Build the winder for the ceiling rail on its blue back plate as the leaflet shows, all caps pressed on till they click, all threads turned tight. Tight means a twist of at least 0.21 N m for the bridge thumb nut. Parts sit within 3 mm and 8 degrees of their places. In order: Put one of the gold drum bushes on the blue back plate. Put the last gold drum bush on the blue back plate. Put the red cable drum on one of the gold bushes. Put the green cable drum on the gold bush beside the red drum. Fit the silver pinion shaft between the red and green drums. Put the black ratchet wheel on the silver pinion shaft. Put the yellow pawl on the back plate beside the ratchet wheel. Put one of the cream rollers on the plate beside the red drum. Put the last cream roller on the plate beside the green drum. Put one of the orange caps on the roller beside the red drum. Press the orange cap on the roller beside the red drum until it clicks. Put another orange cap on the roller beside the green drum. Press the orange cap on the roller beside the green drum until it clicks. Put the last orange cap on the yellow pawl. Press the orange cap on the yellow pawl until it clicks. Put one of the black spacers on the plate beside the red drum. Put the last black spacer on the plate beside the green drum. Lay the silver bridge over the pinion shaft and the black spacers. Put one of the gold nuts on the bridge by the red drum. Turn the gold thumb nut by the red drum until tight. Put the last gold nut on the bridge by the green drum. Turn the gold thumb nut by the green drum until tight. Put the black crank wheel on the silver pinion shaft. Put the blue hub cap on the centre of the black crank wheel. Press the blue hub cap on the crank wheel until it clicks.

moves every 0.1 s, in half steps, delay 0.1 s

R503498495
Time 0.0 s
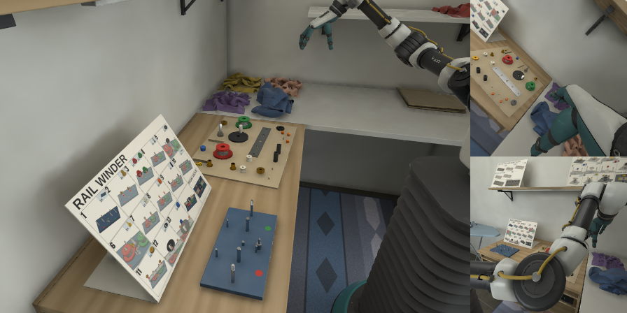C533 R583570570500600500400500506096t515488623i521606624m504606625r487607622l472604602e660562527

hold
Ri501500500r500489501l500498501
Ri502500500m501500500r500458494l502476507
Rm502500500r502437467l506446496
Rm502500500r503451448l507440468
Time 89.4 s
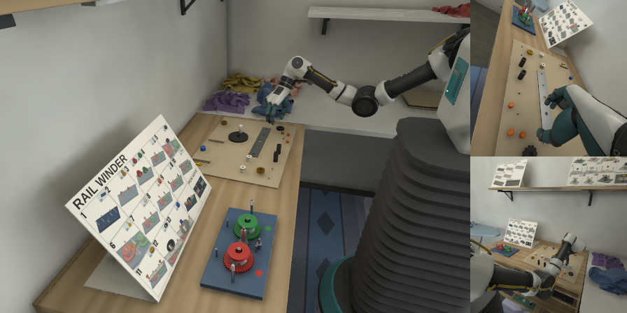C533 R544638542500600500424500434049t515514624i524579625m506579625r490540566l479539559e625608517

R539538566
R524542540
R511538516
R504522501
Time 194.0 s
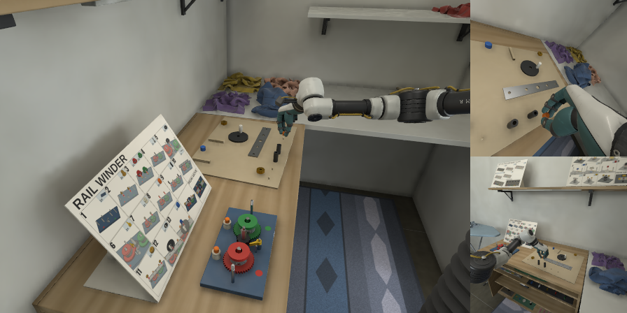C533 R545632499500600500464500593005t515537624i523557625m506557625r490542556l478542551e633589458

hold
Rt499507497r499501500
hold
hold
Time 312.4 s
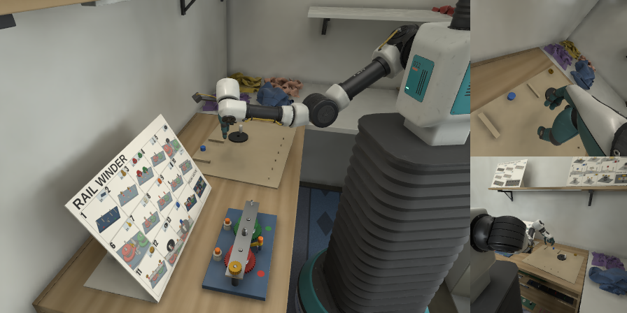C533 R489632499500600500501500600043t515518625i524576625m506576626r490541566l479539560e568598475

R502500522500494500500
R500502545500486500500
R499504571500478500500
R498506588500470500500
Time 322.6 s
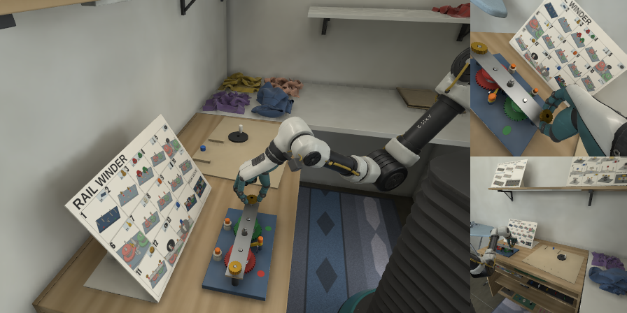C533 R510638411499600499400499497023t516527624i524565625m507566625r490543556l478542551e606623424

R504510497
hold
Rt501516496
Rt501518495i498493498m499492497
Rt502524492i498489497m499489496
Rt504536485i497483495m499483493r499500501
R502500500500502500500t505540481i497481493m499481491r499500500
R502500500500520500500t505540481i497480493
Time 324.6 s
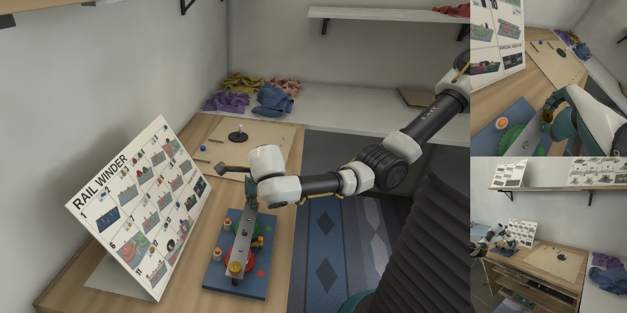C533 R510640411499600500508501600022t515529624i524565625m506566625r489543556l478542551e586600400

Rt502525491
hold
Ri498487496
Rt501519494i498490497m500490496
R506498499t500507498i499497499m500497499
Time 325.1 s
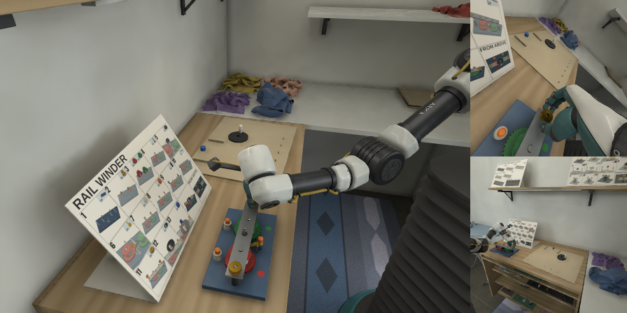C533 R510640411499600500518500598022t516529624i524565625m506566625r489543556l478542551e584599400

R504496499500494500500t500499500i500501500m500501500
R504496499500474500500t500497500i500503500m500503500
R504496499500450500500t500496500i500504500m500504500
R504496499500422500500
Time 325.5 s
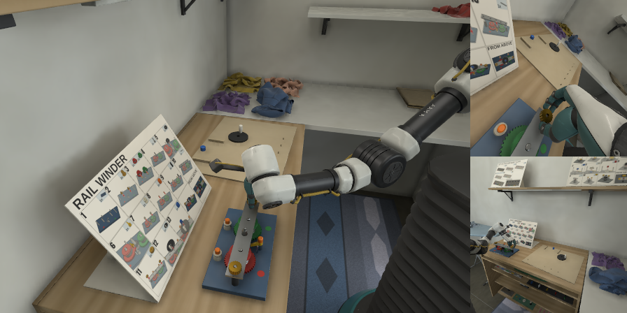C533 R510640411500600499505501600027t516526624i524568625m506568625r489543556l478542551e586601400

R502496502500402502500r500500501l500500501
R504496501500394502500i500501500r500498503l501498503
R502496502502392502500t499499500r500498506l501498505
R502498502502392502500r500500504l500499503
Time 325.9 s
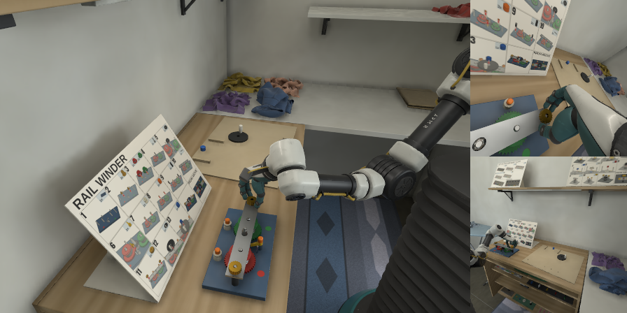C533 R510639411500600499440501580032t516523624i524570625m506570625r490541558l478540553e599615405

R502498502500392502500m501500500r500500503l500500502
R502496500500392500500r500500502l500500502
R500496500500392500500r500500502
R500496500500392500500r500500502l501500502
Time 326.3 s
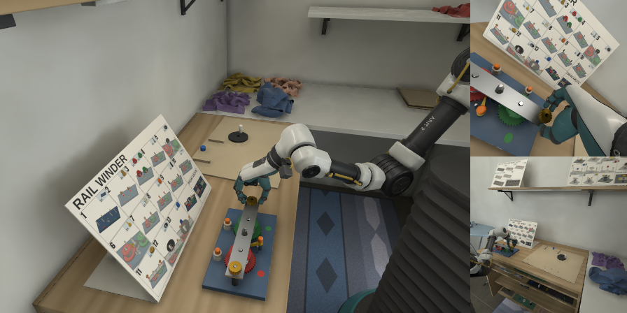C533 R510640411500600500400500504033t515523624i524571625m507570625r490541563l478540557e606623422

R502496500500392500500r500500502
R502496500498392500500l501500501
R500496500498392498500r500499501l500500501
R500496500498392498500
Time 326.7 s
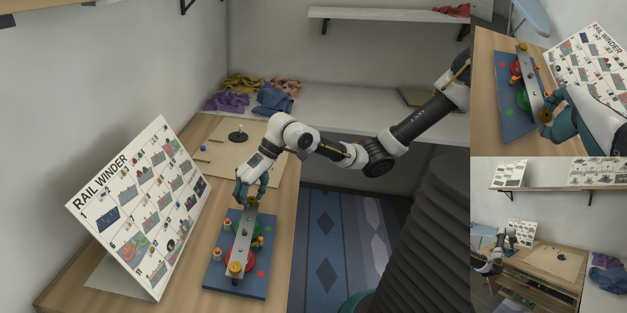C533 R510640411500600501426500432033t515523624i524571625m507570625r490541565l479540559e600618440

R500496500498390498500r500499501
R502496500500390500500
R502494498500394500500t500504500i500495500m500495500
R502494498498412498500
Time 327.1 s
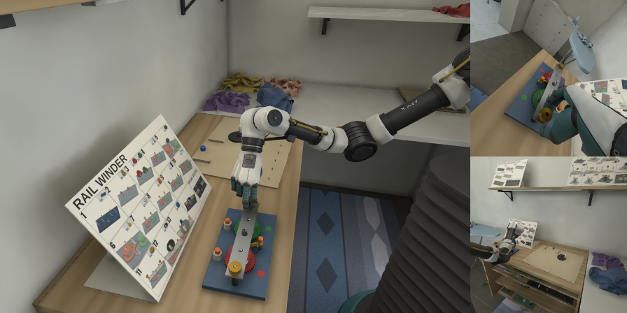C533 R509640411499600501495501400031t515524624i524569625m507569625r490540566l478540559e585605439

R502492498498432498500t500504500i500495500m500495500
R504494499500462500500t500503500i499500500m500496500
Rt500499500i499498499m499500500
Rt501515496i499491497m499494497r500500499l501500499
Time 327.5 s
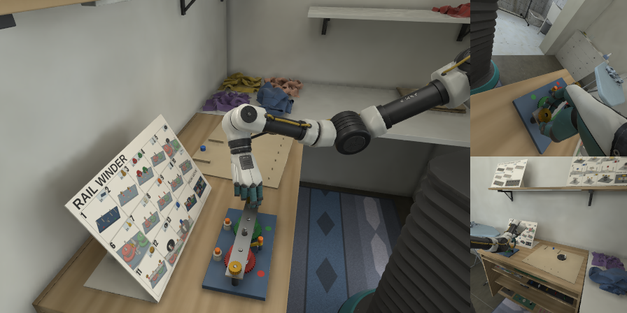C533 R509639411500600499527499404025t515526624i524568626m506565626r490540566l478540559e578597433

R504496501500504500500t503527490i498484495m499488494r500500497l501500497
R502496502500524500500t503524492i498486496m500488495
R502496502500550500500t503527490i498484495m500487494r500500497l501500497
R504496501500578500500r500500497
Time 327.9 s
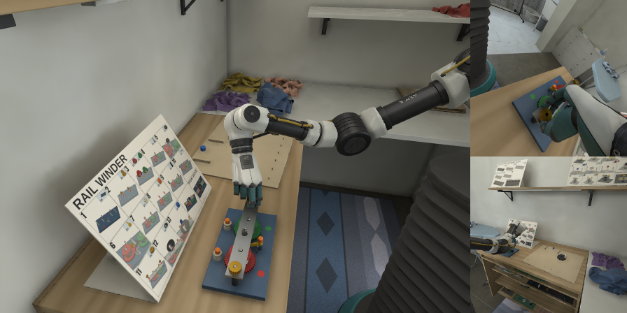C533 R509640411500600499516499401021t515529623i524567625m506564624r490540563l479540556e579599434

R504496501500598500500t504530488i497482494m500485494l500500498
R504496499500606500500t505532486i496481494m499484493r500500497l500500498
R504496499500610500500t505533485m499483492l500500498
R504496497500610500500t505530487i497482494m499484493r500501497l500501498
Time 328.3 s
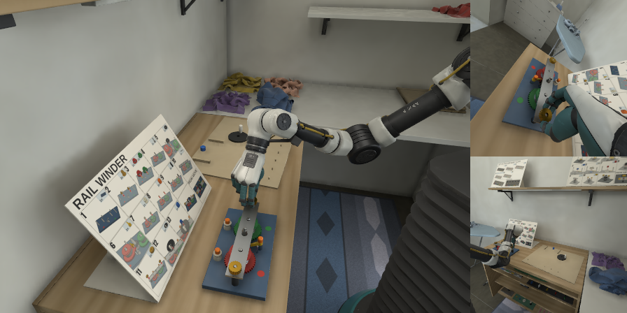C533 R510640411500600500440500420020t514530623i524566625m505564625r490540559l479540553e597616442

R504496497500608500500t504528489i498483494m500486494l500501498
R502496498500610500500t504525490i498484495m500487494
R502496498500608502500t504524491i497486495m500488495r500501499l500501499
R504496497502610502500t504523492i497487496m500489496
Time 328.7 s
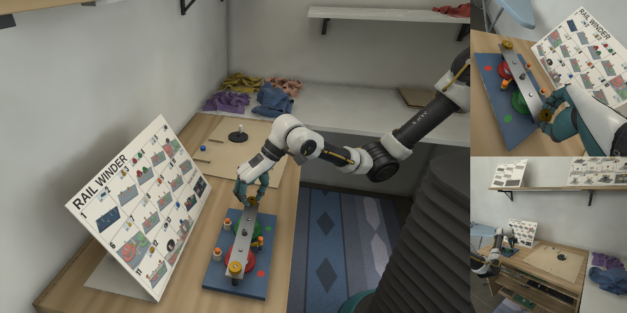C533 R510640411500600499401500486021t514529624i525565625m506564624r490541557l478541551e606623428

R504496497502610500500t504522492i497488496m500490496r500501499
R502496498502610498500t504522493r500501499
R502496498502608498500t504521493i498488497m500491496r500501499
R501496496502608500500
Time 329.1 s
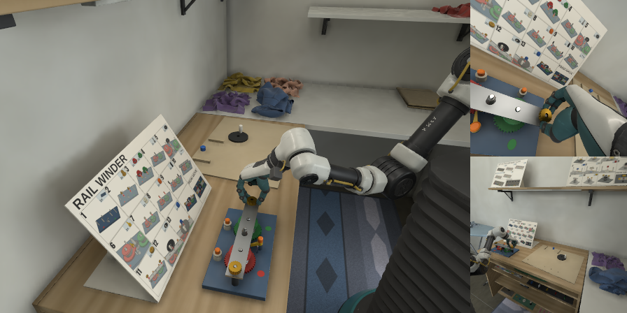C533 R510640411500600499415501553021t514528624i524565625m506563625r490542556l478542551e605622414

R501496496502608500500i498489497r499501499
R499496496500610498500
R499496496500608498500
R500496498502590498500
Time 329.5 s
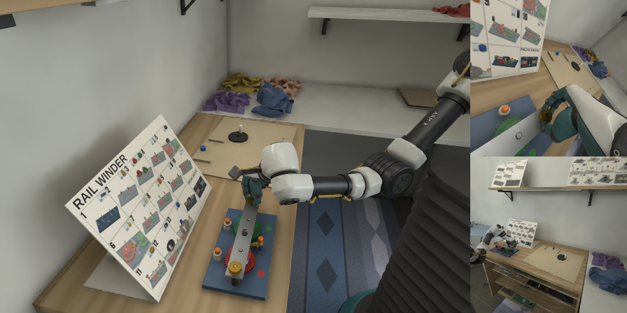C533 R510640411499600499477501597021t513528624i524565625m506564625r490543556l478542551e595611403

R500496498502568498500
R502496500500538498500
Rt506522492m500490496
hold
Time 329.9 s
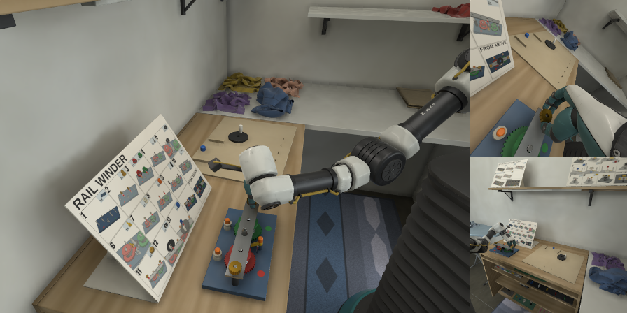C533 R510640411499600500518500598021t513528624i524565625m506564625r489543556l478542551e585599400

Rt507523492i498488496
Rt505518495i498491497m499492497
Rt501506499i499497499m500497499
R500496500498494500500t499499500i500501500m500501500
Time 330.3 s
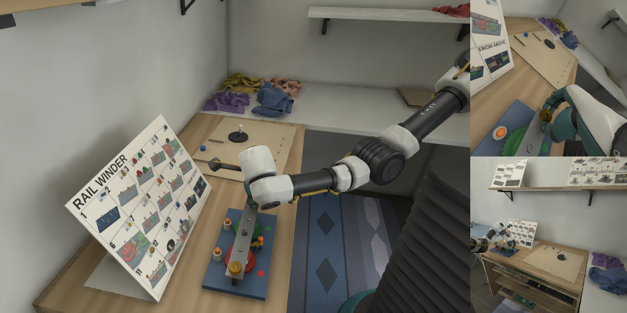C533 R510640411499600500518500598022t513528624i524565625m506564625r489543556l478542551e585599400

R500496500498474500500t500497500i500503500m501503500
R502496498500450500500t500496500i500505500m500505500
R504496497500422498500i500504500
R504496499500402500500m500502500r500500501
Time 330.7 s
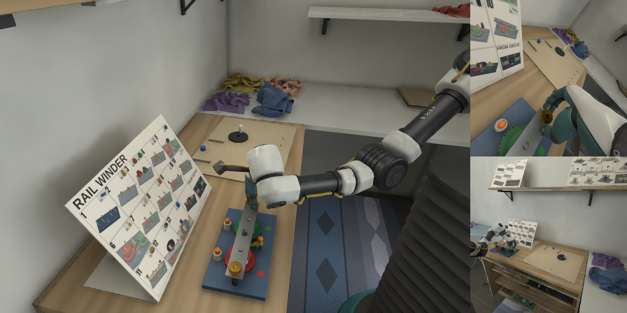C533 R510640411499600499493500600030t513524624i524569625m506568625r489543556l478542551e588604401

R504498501500392500500t501499500m500501500r500499502l500500503
R504498501502392502500t502500500r500498506l500499503
R504496501502392502500m500501500r500499504l501498506
R502496502500392502500r500499506l501499503
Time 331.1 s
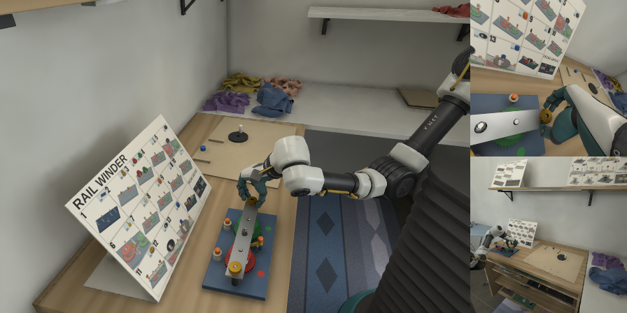C533 R510640411500600500426500567032t514523624i524571625m506570625r490541560l478541554e601618407

R500496500500390500500r500499505l500500503
R500498500500390500500r500499503l500500502
R502498500500390500500r500500502
R502496500498392500500
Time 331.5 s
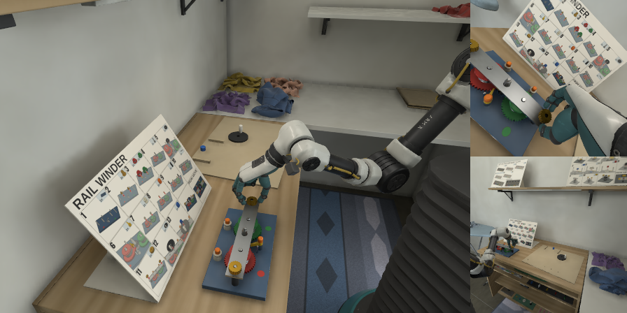C533 R510640411500600501400500494033t514523624i524571625m506571625r490540565l478540558e606623422

R502496498498390500500l501500501
R500496498498390500500
R500496500498392498500l501499501
R500496500500392498500
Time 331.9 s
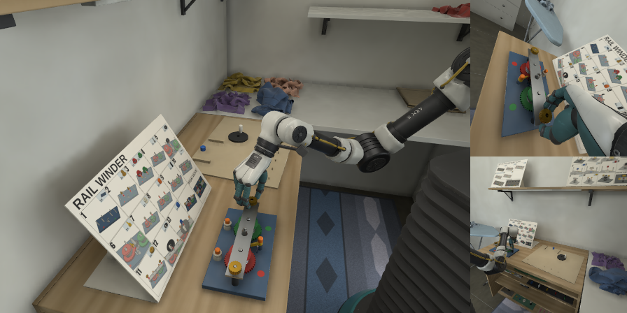C533 R509640411499600501434500425033t514523624i524571625m506571625r490540566l479540559e600618440

R502496500500392498500
R502494498498394498500t501504500i500495500m500496500
R502492498498410498500
R504492497498432500500i500495500m500496500
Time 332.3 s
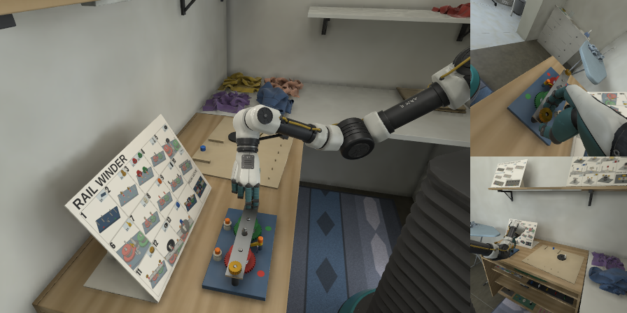C533 R509640411500600500504500400028t515525624i524568625m506568625r490540566l479539560e585605439

R504494499500462500500t500503501i499500500m500496501
hold
Rt501513497i499491498m500495498r500500499l500500499
R504496501500504500500t502527490i498482495m499488494r500500497l500500497
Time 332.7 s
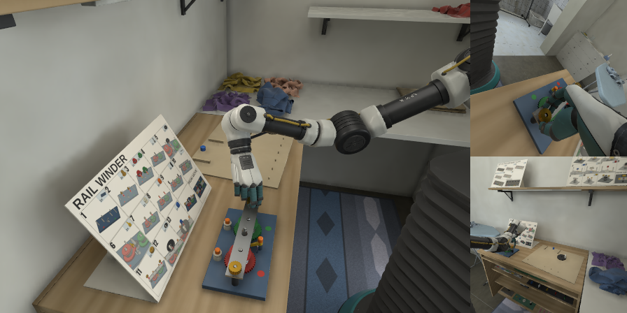C533 R509640411500600499527499404025t515527625i523569626m506565626r490540566l479539560e578597433

R504498501500524500500t502523491i498484495
R504496501502550500500t503525491i498483495m500487495r500500497l501501497
R502496502502578500500i498482495m500487495r500500497
R504496501500598500500t504528489i497481494m500485494l501501498
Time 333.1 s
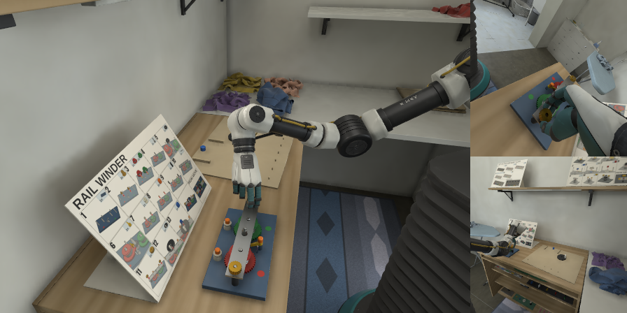C533 R509640411500600500504500400021t514529624i524566626m506564625r490540563l479540556e582602436

R504496501500608502500t504528489i497482494m499486494r500500497l500500498
R504496499500612502500t504524491i497485495m499488495l500500498
R504496499500612500500t504521493i497486496m500489496r500501497l500500498
R504496499498610500500t504519494m500490496l500501498
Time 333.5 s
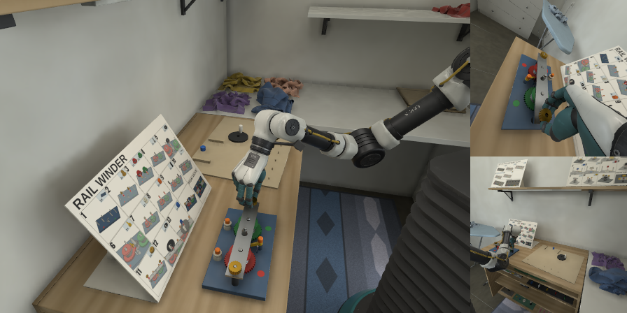C533 R510640411500600500426500433021t515529624i525566626m506564625r490540559l479540553e600618440

R504496497500610500500t503518494i498487496r500501498
R504496497502608500500t502517495m500491497r500501498l500501499
R504498497502610500500t502517495i498488497m500492497l500501499
R504498497502610500500m500493497r500501499
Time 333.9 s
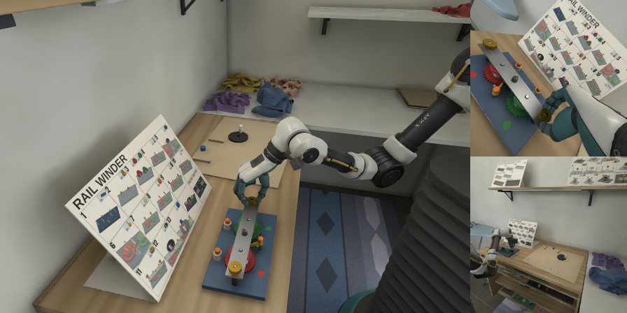C533 R510640411500600499400500505021t515528624i525565626m506563625r490541557l478541551e606623423

R503496495502610500500t503517495i498490497r500502499
R503498495502608500500t503516495
R501498496502610500500i498490497
R501496496502610498500t503517495
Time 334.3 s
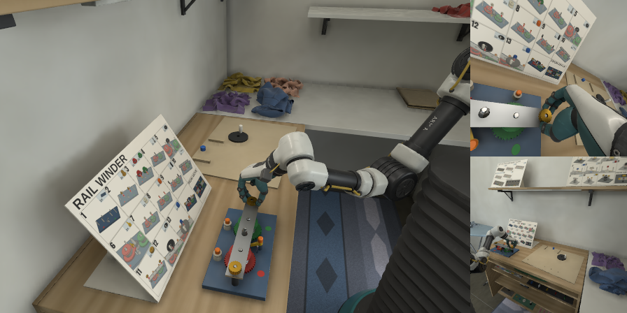C533 R510640411499600499434501575022t514527624i524565625m506563625r490543556l478542551e602618407

R501496496502610498500t504522493i498488497m500492497
R501496496502606500500t505525492i498487496m500490496
R501496496500588500500
R500496498500568498500
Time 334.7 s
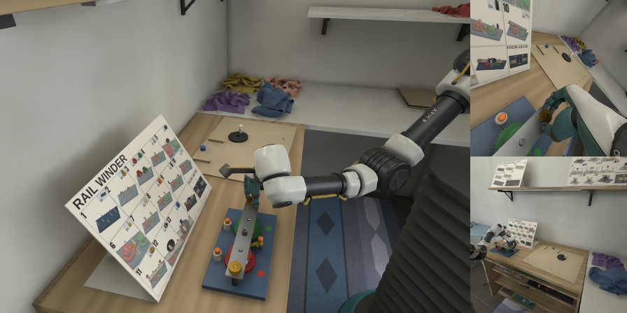C533 R510640411499600500500500600021t513528624i525565626m506563625r490543556l478542551e589604401

R500496498500540498500t506523492m499491496
Rt506522493i498489497m499491497
Rt506521494m500492497
Rt506520494
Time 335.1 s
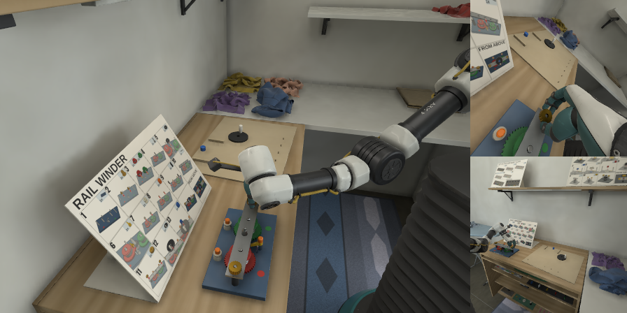C533 R510640411500600500518500598021t514528624i525565626m506564625r490543556l478542551e584599400

Rt504515496i498492498m500494498
Rt501505499i499497499m500498499
R500496498500494500500t500499500i500501500m499501500
R500496498500474500500t500497500i500503500m500503500
R502496498498448500500t500496500i500505500m500505500
R504496499500422500500t501495500i500505500m500505500r500498504l501498502
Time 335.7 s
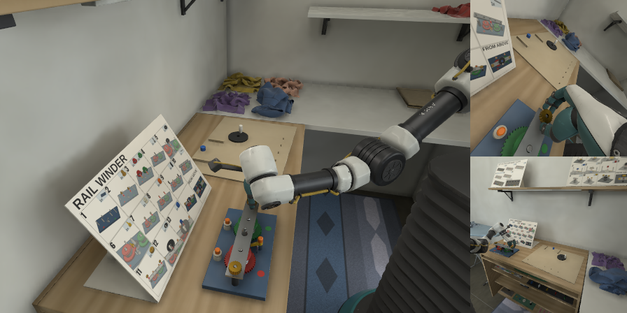C533 R510640411500600500506500600027t514525624i524567626m506567625r490543556l478542551e588604401

R506496499500402500500t501498500m500504500l501497503
R506498499500394500500i499501500r500498507l500498506
R504496501500392502500m501500500
R502496502500392502500l500500503
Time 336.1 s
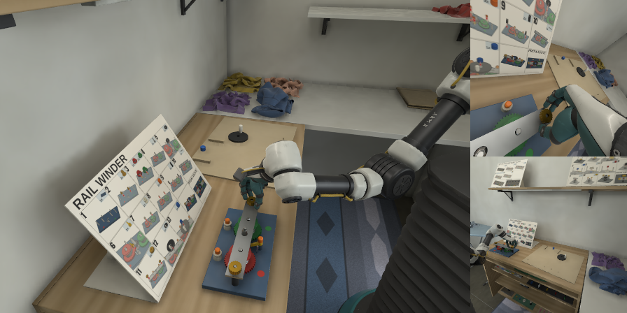C533 R510640411500600499440501580034t514522624i524571626m506571625r490540562l478539556e601618407

R500496502500390502500r500500502l501500502
R500498500500390502500r500500502
R502498500500392502500r500500502l500500502
R502496500500392500500l500500501
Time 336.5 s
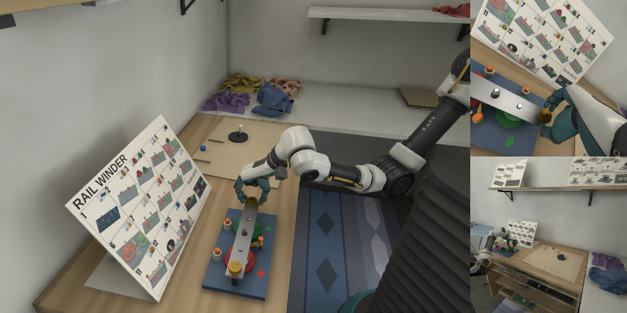C533 R510640411500600500403500523034t514522624i523571626m507571625r490540565l479539558e606623418

R500496500500392500500
R500496500498392500500
R500496500498392498500
R502496500500390498500
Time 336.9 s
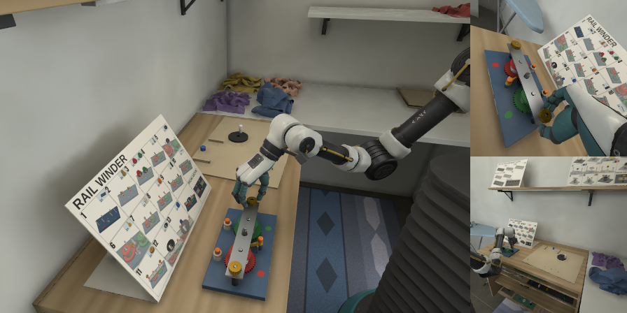C533 R510640411499600501415500448034t514522624i523571626m507571625r490540566l479539559e602621437

R500494498500390500500
R500494498498392498500
R500494500498396498500t501505500i500493499m500495500
R502494500498410498500
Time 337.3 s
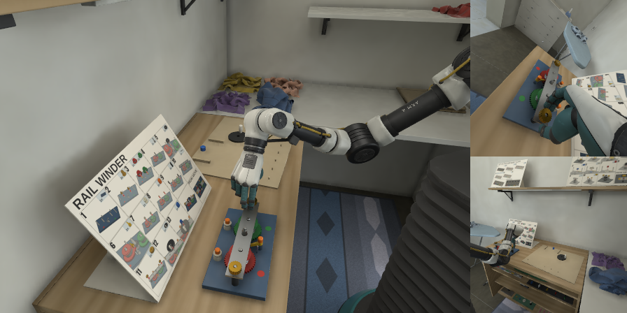C533 R509640411499600500486500401033t515523624i523571626m507570625r490540566l479539559e585605439

R504494497500432500500t500504500i500499500m500495500
R506494499500462500500t500504500m500496500
Rt500500499i500498500m500499500
Rt501512496i499492498m500494497r500500499l500500499
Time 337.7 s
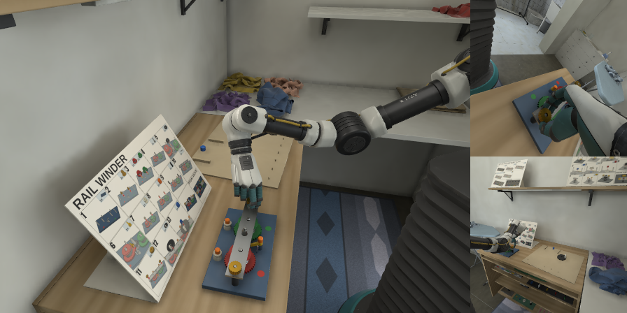C533 R509640411500600499526499404025t515527624i524569626m506565626r490540566l479539559e578597433

R504496501502504500500t502521493i499488496m499490495r500500497l501500497
R502496500502524500500t503528490i498485495m499485493
R502496502500550500500t504531488i498483495m499484493r500500497l501501497
R504496501500580500500t505534485i497481494m500484493r500500497
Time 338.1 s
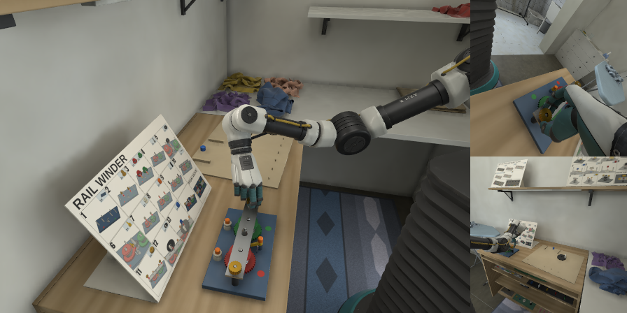C533 R509640411500600500521500402021t514529623i524567625m506564624r490540563l479539557e579599434

R504496501500598500500t505530488i497483495m500486494l500500498
R506496499500608500500t506531487i497482494r500500497l500500498
R506496499500610500500l500500498
R506496497500610500500t505527489i498483494m500487494r499501497l500501498
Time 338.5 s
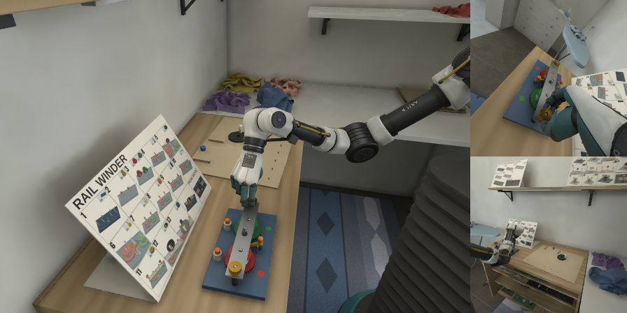C533 R509640412500600500449500414020t514531623i524567625m506564624r491540560l479540554e597615442

R503496495500610502500t505525491i498484495m500488495l500501498
R503496495500610502500t504523492i497486496m500489496
R503496495500610502500t504522492i497487496m500490496r500501499l500501499
R503496495500610500500t504520493i497488497m500491497
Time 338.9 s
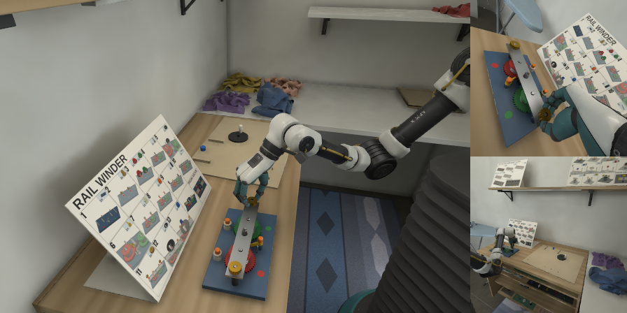C533 R510640412500600499403500476020t514530624i524567625m506563625r490541557l478541552e606623428

R501496496500610500500t504519494i498489497m500492497r500501499
R501496496502610500500r500501499
R501496494502610500500
R499496494502610500500
